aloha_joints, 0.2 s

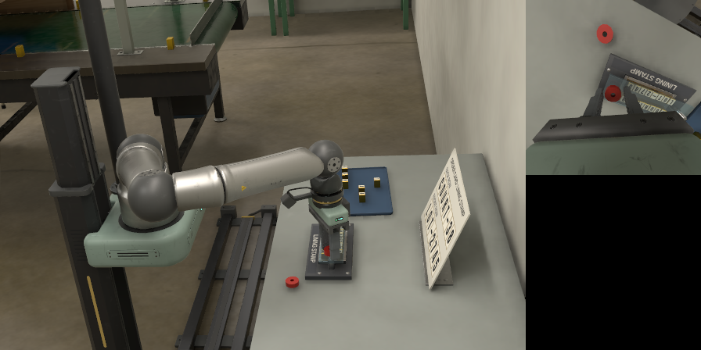R joints 74 77 90 109 -77 86 -172, 494 -174 63, 0 0 -100, -45 89 0, 37. Torso joints 464. Base. Camera 596 -1552 977, -15 87 -46, 99 12 -9
[1.298, 1.337, 1.579, 1.902, -1.348, 1.504, -3.008, 0.34, 0.464, 0.000, 0.000, 0.000]

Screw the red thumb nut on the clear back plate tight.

[1.298, 1.324, 1.568, 1.902, -1.339, 1.490, -2.863, 0.00, 0.465, 0.000, 0.000, 0.000]
